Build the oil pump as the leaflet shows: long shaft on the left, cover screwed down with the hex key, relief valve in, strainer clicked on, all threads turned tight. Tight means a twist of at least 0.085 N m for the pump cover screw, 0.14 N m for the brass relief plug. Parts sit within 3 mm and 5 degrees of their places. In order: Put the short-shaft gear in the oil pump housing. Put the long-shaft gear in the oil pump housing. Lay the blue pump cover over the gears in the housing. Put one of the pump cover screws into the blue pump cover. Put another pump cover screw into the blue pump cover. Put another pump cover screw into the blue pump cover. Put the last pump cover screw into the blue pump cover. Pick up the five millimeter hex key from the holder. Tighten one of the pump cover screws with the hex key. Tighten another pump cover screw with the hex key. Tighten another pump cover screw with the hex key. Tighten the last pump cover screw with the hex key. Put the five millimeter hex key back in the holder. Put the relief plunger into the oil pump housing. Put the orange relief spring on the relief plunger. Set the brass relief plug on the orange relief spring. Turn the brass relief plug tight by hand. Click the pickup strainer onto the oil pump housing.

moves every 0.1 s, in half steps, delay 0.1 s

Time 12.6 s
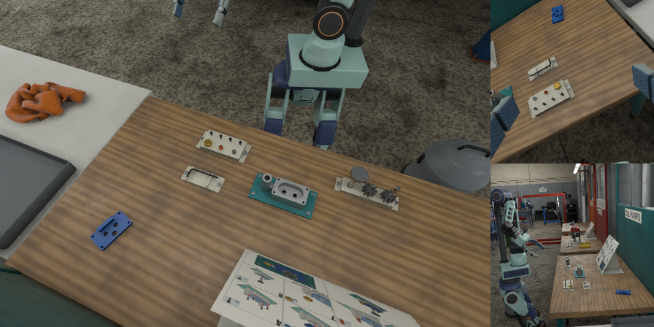C559 R469597422465566433418513556138e570515444

hold
B497497500
B490491500
B481482500
B474475500
B470472500
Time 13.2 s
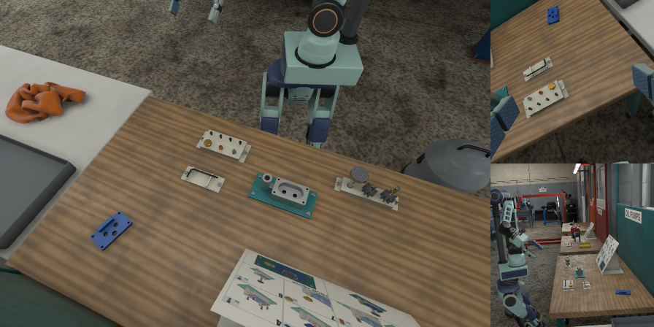C559 R465597428465566434418513556138e566515449

B470473500
B475477500
B483483500
B492492500
hold
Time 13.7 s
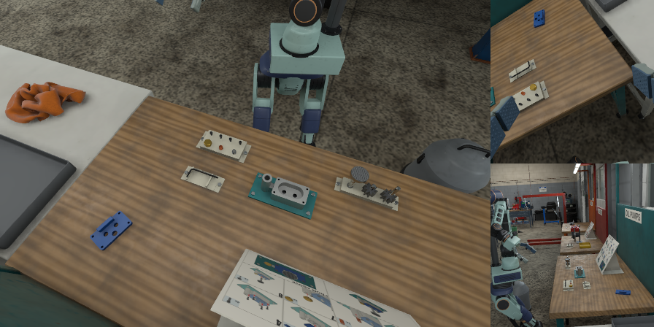C559 R452597442465566433418514556138e553515463

hold
hold
hold
hold
R491500474499500502497
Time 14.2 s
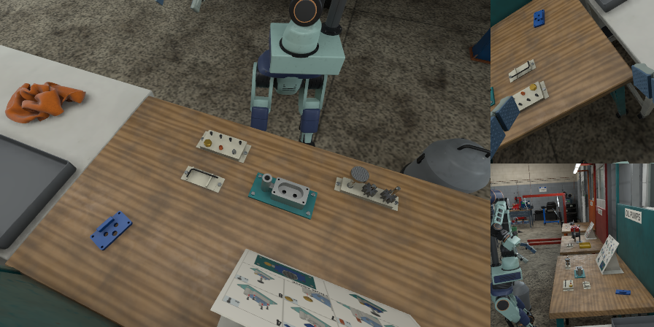C559 R453597441465566433418513556138e553515463

R482502449499500502493
R475502424499498502500
R470500412497498503495
R467502399496500505500
R470502391496500505495
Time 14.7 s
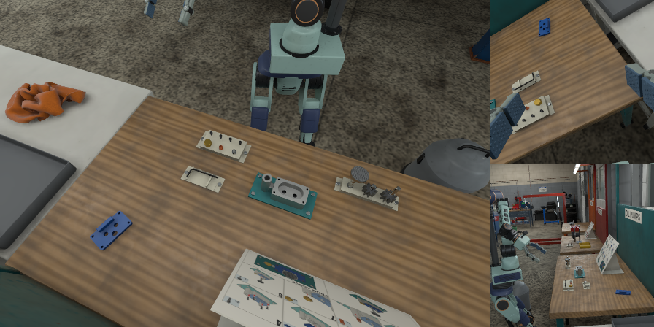C559 R446598423464564432418513555126e550515463

R482502386497500503500
R491504381497500503495
R499502383495502503500
R506504381495502503495
R514506381
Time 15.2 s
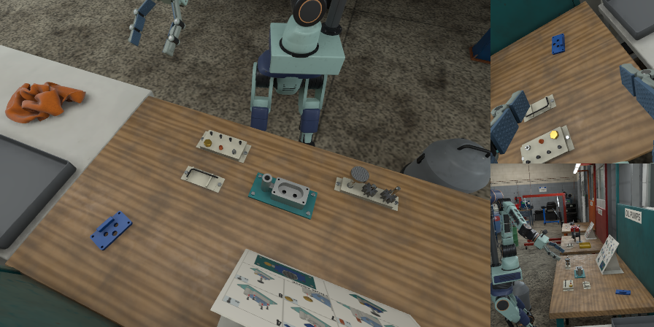C559 R443599389462561430417512555112e543516460

R524506382496500501495
R536506385
R542508392496502499496
R550510394497502497500
R554512395497500497495e478506483
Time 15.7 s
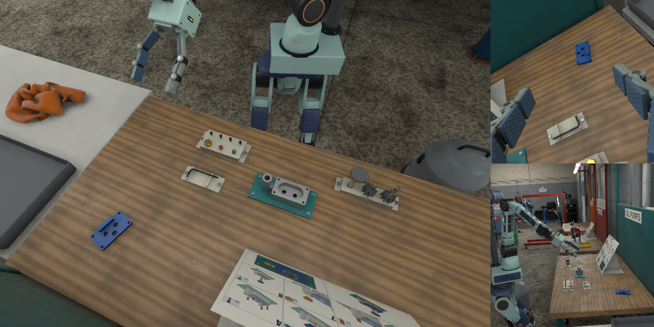C559 R451601361462559429418514555103e539517456

R562512402497500497500e480506484
R570512410499502498496
R580514411
R581516416499500496495e496506463
R574514432499500496500e512504460
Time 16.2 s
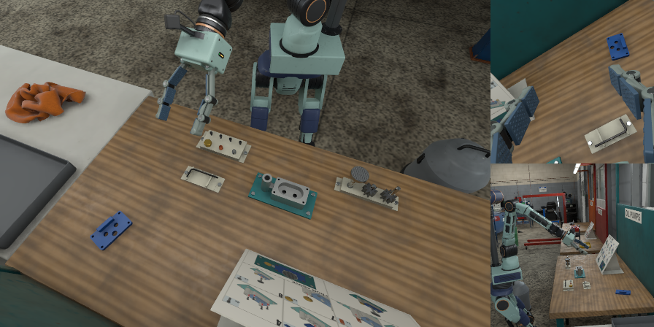C559 R471606333464560428419517556089e535519447

R568510445501500498500e514504467
R569512451501502498496e510504472
R581516453501502496500
R596518449503500497496
R604522451503500497500
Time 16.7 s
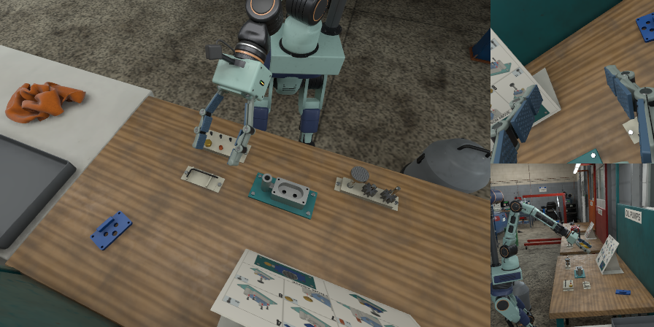C559 R490609319464561429420519557084e537520440

R605522456503500497496
R609522463502500499500
R614522473504502499496
R615524484505502497500
R615524492505500497496
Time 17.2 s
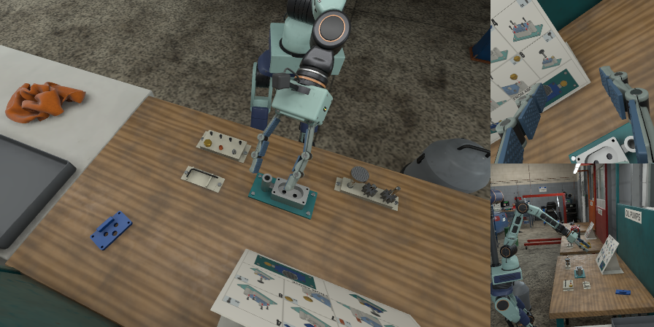C559 R520615309464564432421518559073e540522431

R616524497506500500500
R617524499506500500496e517514463
R614526509506500500500e518514466
R613524521506500502496e528512469
R612522529506500502500e533512472
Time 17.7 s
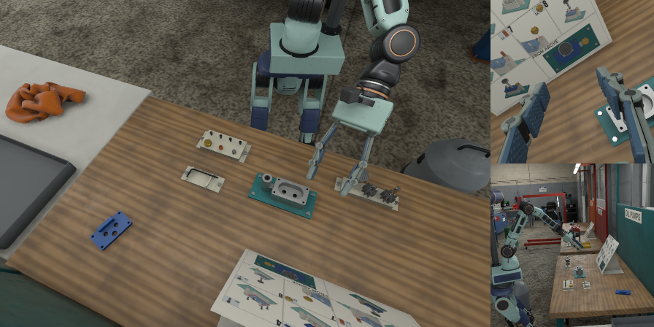C559 R554622310464568436422515560061e548526420

R613522533508500502496
R608524536507500504500
R606522542507500504496
R601520553507500504500
R596520562507500506496
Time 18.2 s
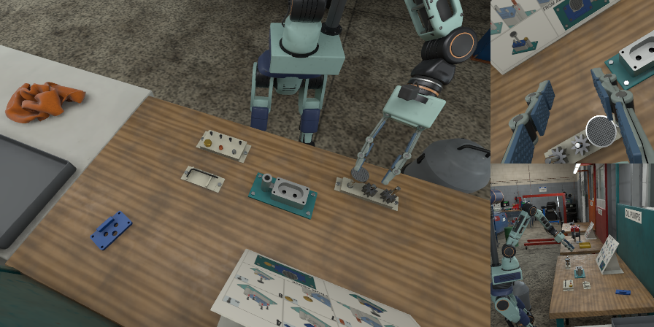C559 R582628319462570440421510561053e556529414

R591518566507498506500
R588518568507498506500
R578514561505500506500e542518483
R564512550505500506496
R547510537503500505500
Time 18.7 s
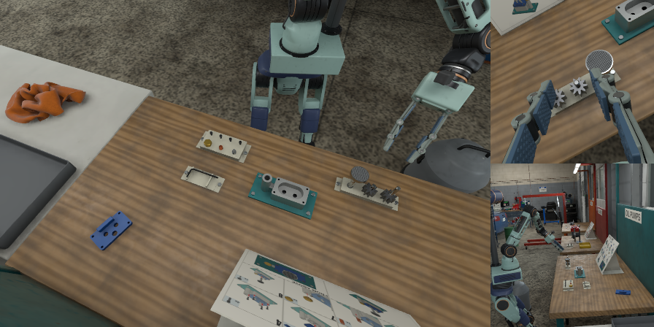C559 R607632338458570443421502561045e571534410

R533508529503500503500
R517504513
hold
R500500500
hold
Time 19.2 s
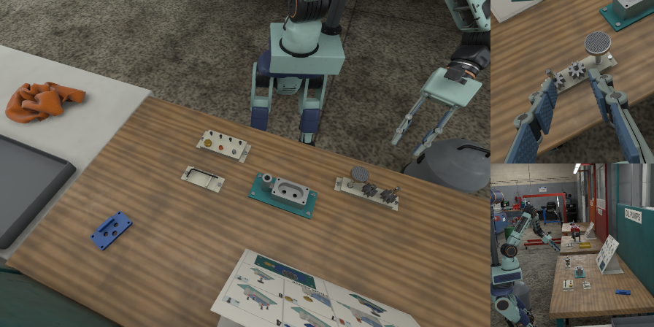C559 R611633341457570444421500561045e574535409

hold
R499504498500500500495
R491518489
R480534477498500499487
R470548466
R466558461498500499488
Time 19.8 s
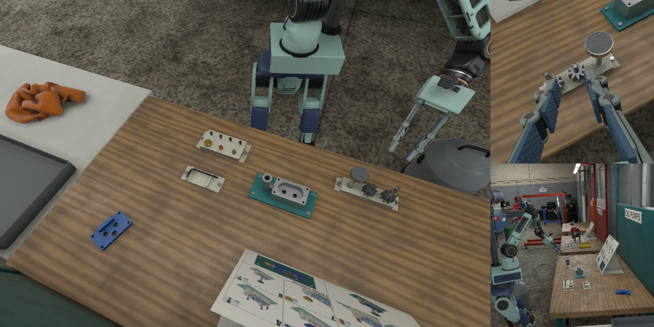C559 R607640337457570443421500561031e574538405

R464562458
R466562461498500499495
R469556464
R474548469e490530470
R480536475
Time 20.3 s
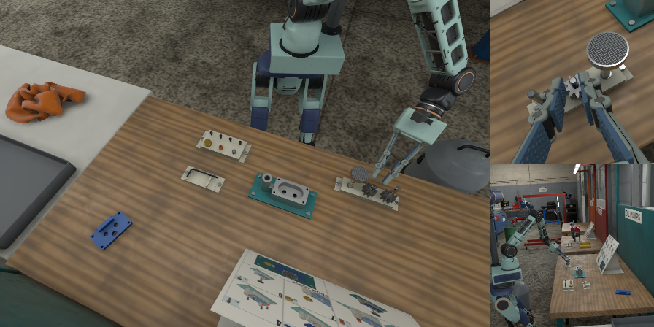C559 R599654327456569443421501561020e574545398

R487526481
R494514492
hold
hold
R500498500500500500480
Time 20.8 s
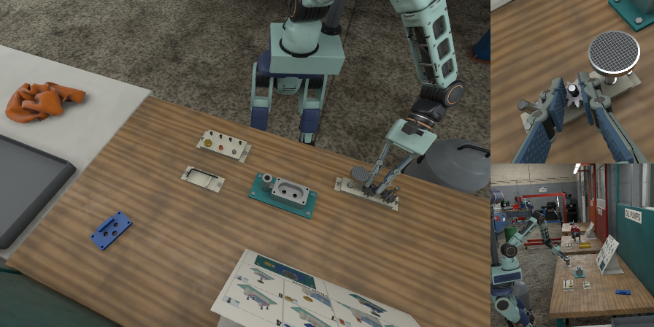C559 R597659324457569442421501561020e572549394

hold
hold
hold
hold
hold
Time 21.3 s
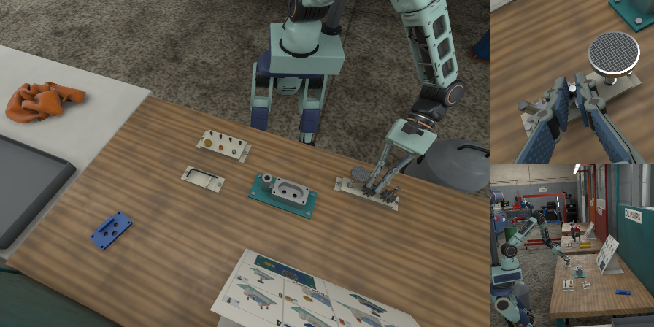C559 R597659324457569443421501561011e572549394

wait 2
R502484501
R502466499
R502452492
R504448478
R511446455500500500500
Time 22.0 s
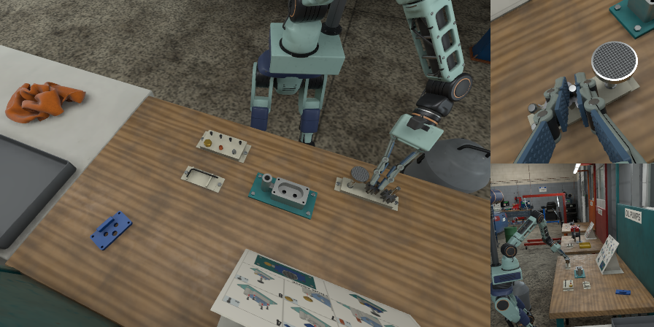C559 R597652323457570443421501561011e571545397

R512450431
R488464415
R455480412
R422488431
R400490458
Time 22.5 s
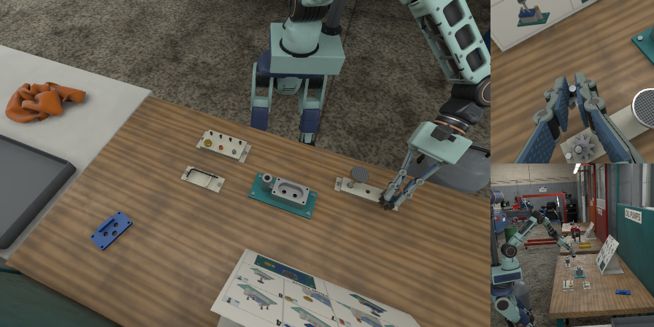C559 R594642305456570443421500561011e569548394

R390490478498498499500
R388492490
R391494508e440472526
R391494524
R395492538
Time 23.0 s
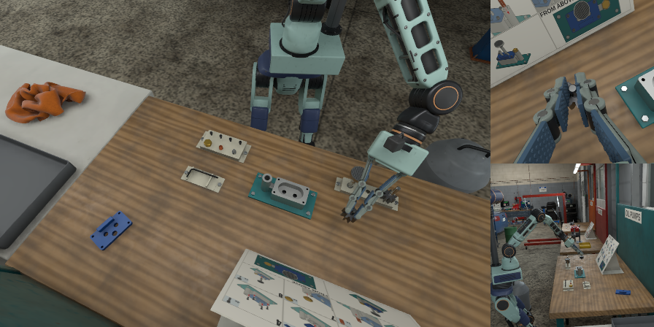C559 R565640300457570443420501560011e553542398

R399492545502502501500
R406494556
R418496565
R436498569
R455502560
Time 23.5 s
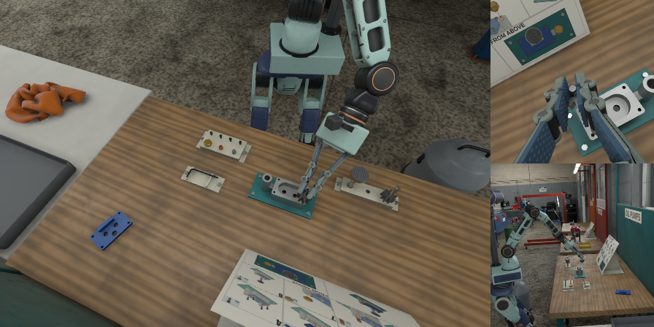C559 R539639314457570443420501561011e543531413

R475518534
R490530512501500502500
R497524503
hold
hold
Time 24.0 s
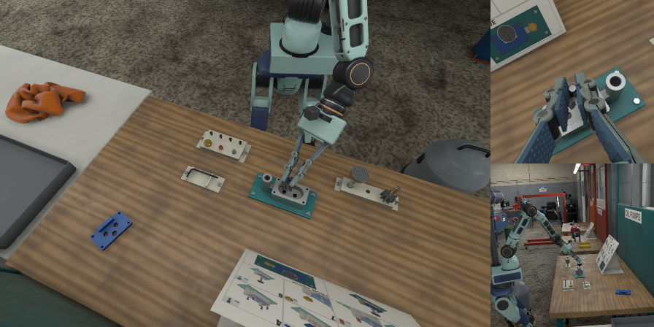C559 R532644322456570443421499561011e542529416

hold
R501500498
hold
R500502500
R499506502
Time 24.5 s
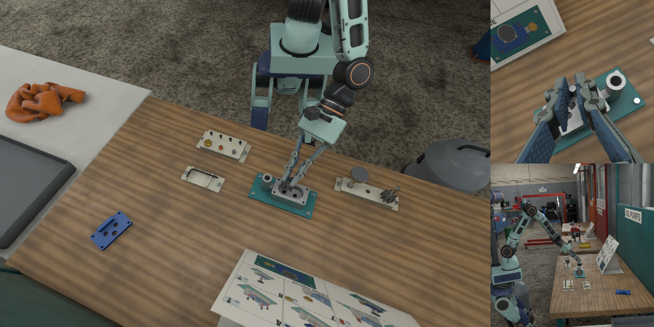C559 R533643322456570443421500561011e542529416

R499510504498500499500
R501512504
R501510502
R499508502
R499510502
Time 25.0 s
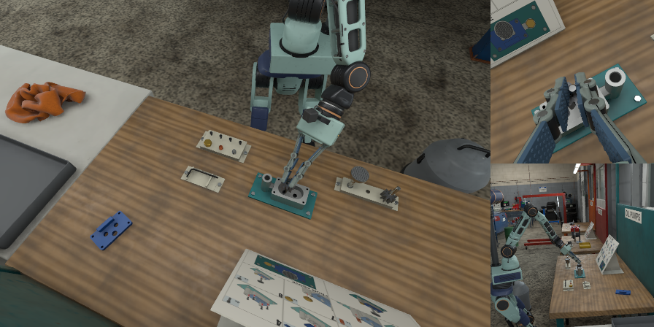C559 R533647323457570443420500561011e542530414

R499510502
R499510502499500502500
R499510504
R499512504
R499510502
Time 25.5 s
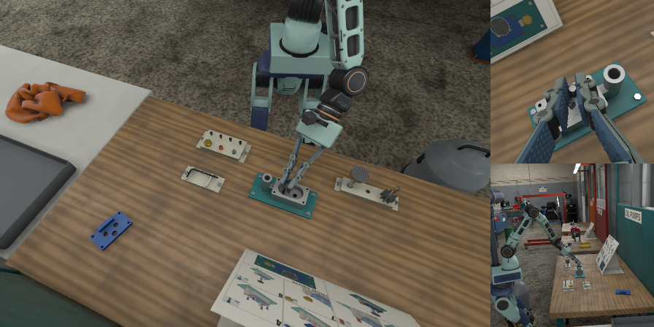C559 R532649323456569443421500561011e542531413

R499510502
R499510502
R500510500
R500510500
R500510500
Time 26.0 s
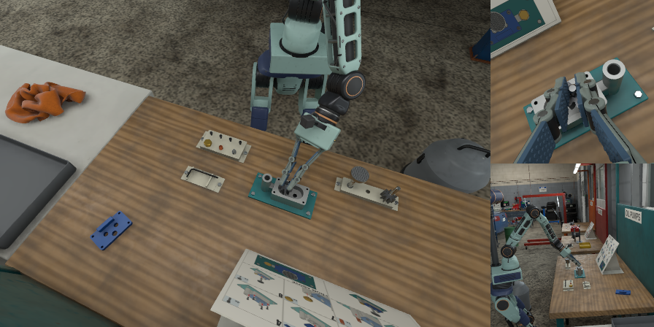C559 R532652324456569443420500561011e541533410

R500510500
R500508500
R500508500
R500510500
R500510500
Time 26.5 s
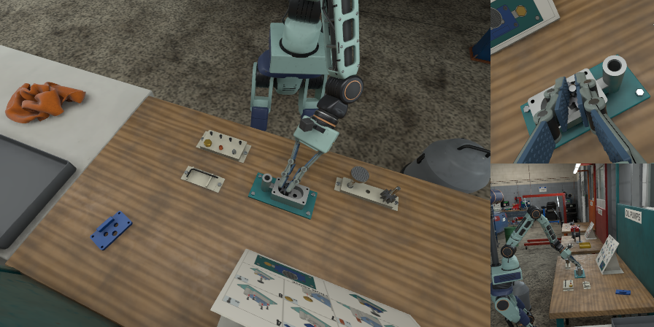C559 R532655324456569443421500561011e541535408

R500510500
R500508500
hold
hold
R500500500500500500500
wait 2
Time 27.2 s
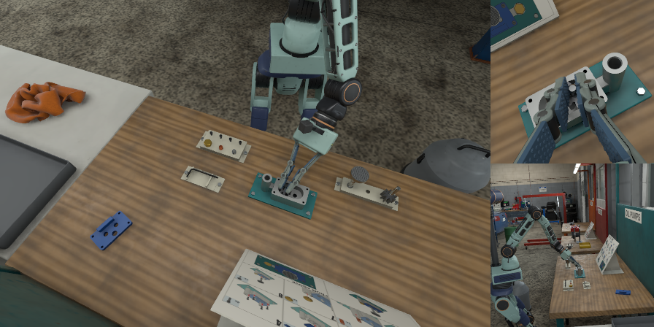C559 R532657323456569442420500561011e540536407

hold
R500500500500500500510
R500500500500500500509
hold
hold
R502494501
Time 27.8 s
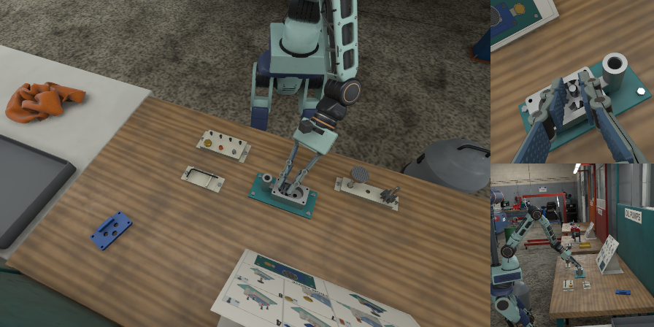C559 R532657323456569442420500561020e540536407

R507474506
R516452511
R530434513500496500500
R549430510500492500505
R575438508500488500500
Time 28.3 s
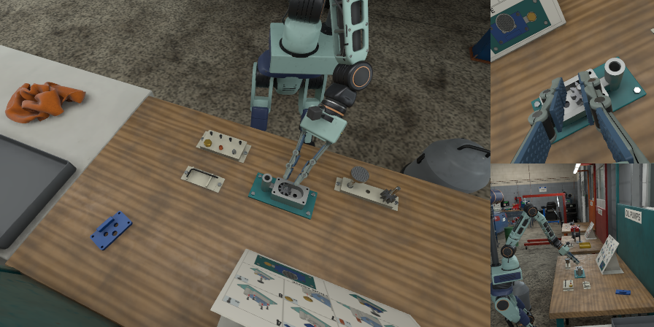C559 R537645326457569441419500559020e543530414

R594456505500486500508
R605480504500484500500
R612494504499482502504
R613500506499482502500
R615500507500480500504
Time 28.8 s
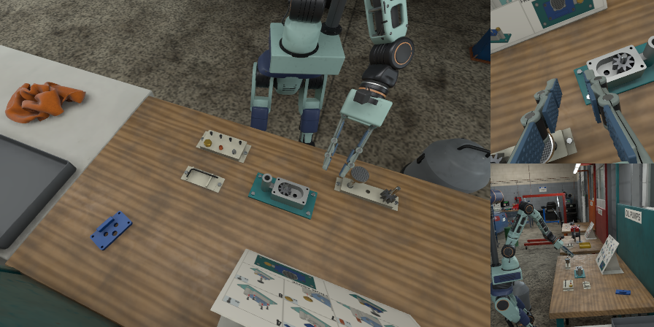C559 R565637327466568435411500546033e552525421

R611502506500480500500e521512479
R612502504500482500504
R612500504500482500500
R607504506498482499503
R590514506498484499500
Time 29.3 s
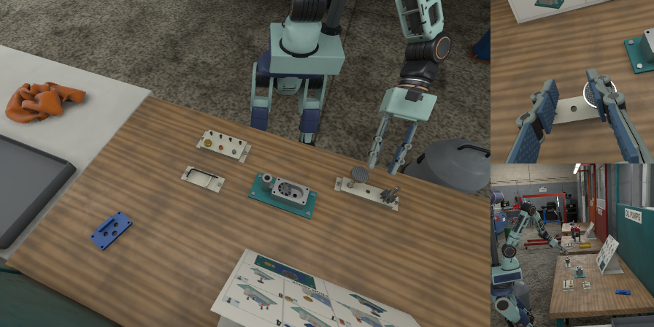C559 R595637328477568430405499530042e559529415

R570522504501488498500
R553522503501490498500
R537516503
R518510501500496500500
hold
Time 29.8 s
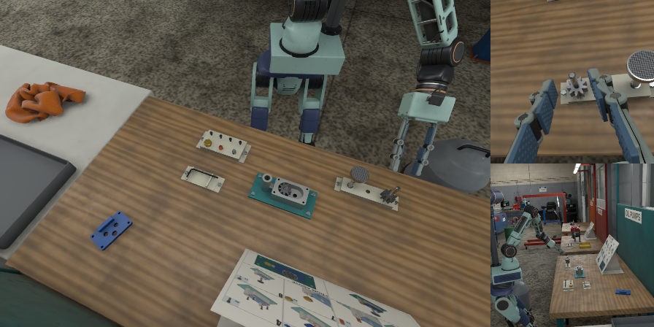C559 R611643329484568428402499522044e567534408

hold
R496516486500500500485
R491534472500500500478
R490544464
R492542464
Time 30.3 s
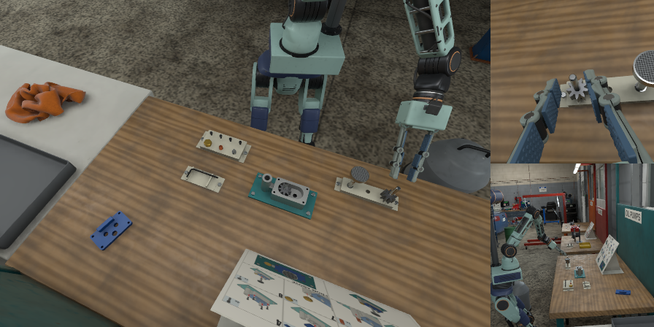C559 R610649324484568429402499522022e567539403

R496534472499500498500e497530468
R496526480
R495514488
hold
hold
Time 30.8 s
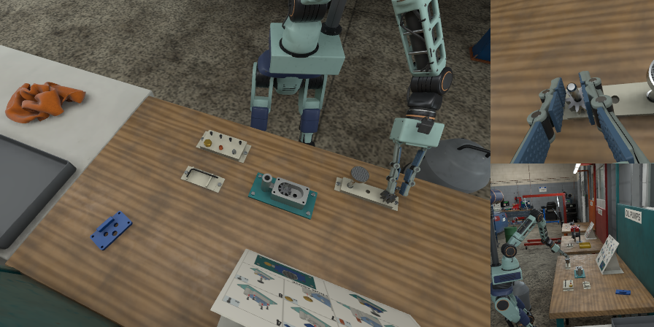C559 R609654319484568428402500522022e567543398

R499500502500500500478
hold
hold
hold
hold
hold
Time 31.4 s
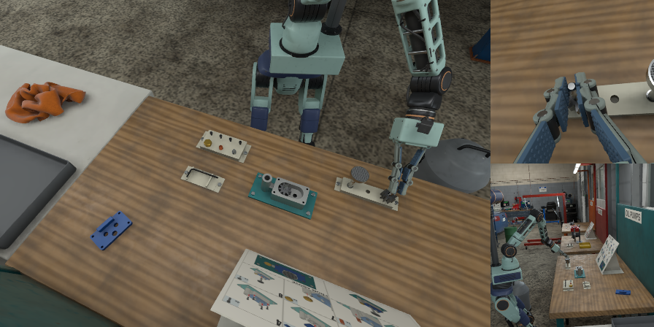C559 R609654319484568428402500522011e567543398

hold
hold
R500482500
R500464500
R496448501
R492438500
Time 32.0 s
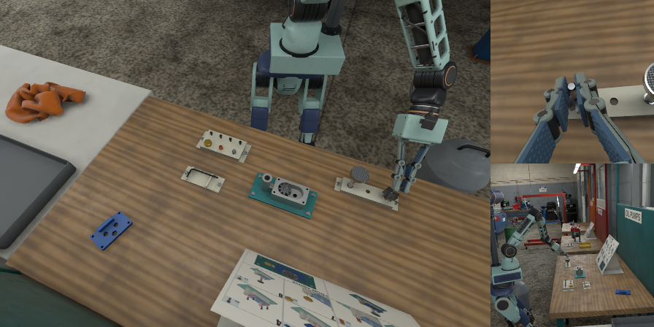C559 R608650319484568428402500522011e566541400

R479424500
R462416501
R437420500
R416436500
R400466500
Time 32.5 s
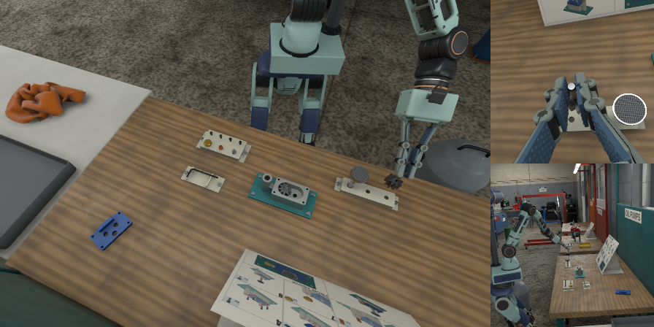C559 R597630320485568428402501521011e559529415

R389488501
R384498499
R385498501499502502500
R387498502
R387502502
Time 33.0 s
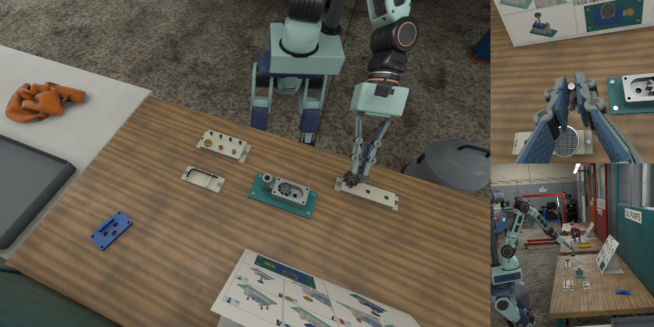C559 R564627320484568428402500522011e550521431

R391514501
R402528500e458506494
R423544500499502502500e449516476
R448554501e449522466
R475552501e458524465
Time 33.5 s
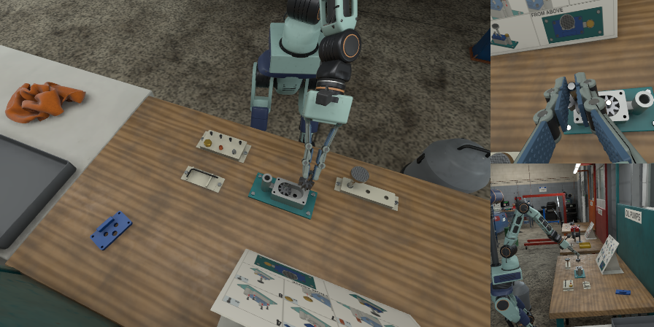C559 R542634321483568429403499522011e541522430

R492540500e469520470
R500522500e486512483
Re497504495
hold
hold
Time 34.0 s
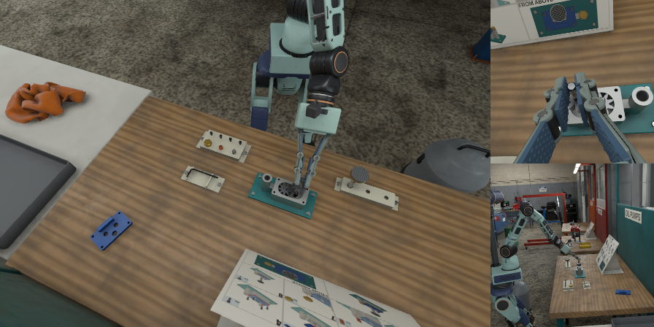C559 R540642321483568429403499523011e534527423

R499500502
R499504502
R499508502
R500510500
R500510500501498498500
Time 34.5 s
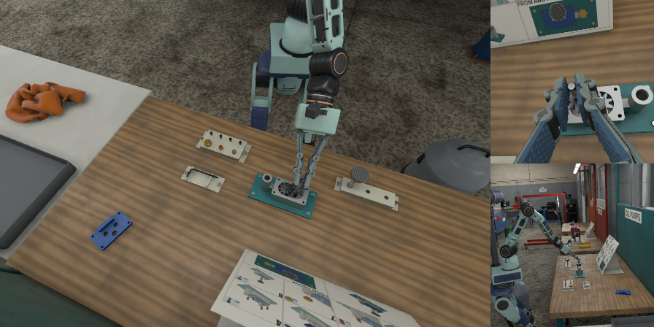C559 R539643321483568429403499523011e533528422

R499512502
R499510502
R501510502
R500510500
R500510500
